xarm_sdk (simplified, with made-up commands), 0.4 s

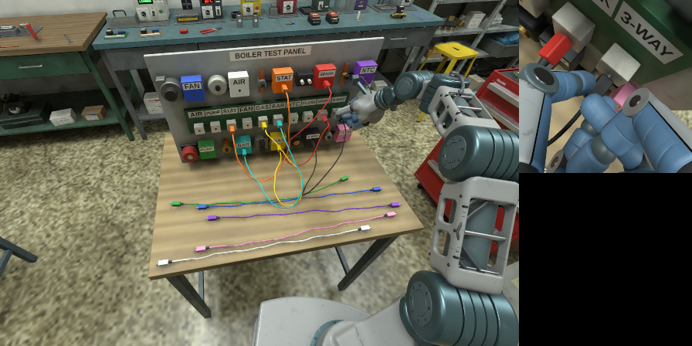R 748 -17 185, 47 41 -78, 36 -90 -26, 0, tips 0 -26 159, -23 0 98, 0 -15 134, 0 0 150. Base. Head 9 50. Camera 15 175 697, 64 10 -76, 15 -99 0
arm.set_servo_cartesian([747.6, -17.5, 184.9, -161.5, -35.0, 10.9])
arm.set_gripper_position(0)
arm.move_thumb(0.0, -25.7, 158.7)
arm.move_index(-23.4, 0.0, 98.3)
arm.move_middle(0.0, -14.6, 134.2)
arm.move_ring(-0.4, 0.0, 149.9)
base.move(0.0, 0.0, 0.0)
head.move(8.9, 49.5)

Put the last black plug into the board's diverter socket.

arm.set_servo_cartesian([756.1, -14.2, 184.0, -161.5, -35.1, 10.6])
arm.move_thumb(0.0, 6.1, 140.8)
arm.move_middle(0.0, -10.5, 139.7)
arm.move_ring(14.8, 0.0, 137.7)
base.move(0.1, 0.0, 0.0)
head.move(8.8, 49.5)
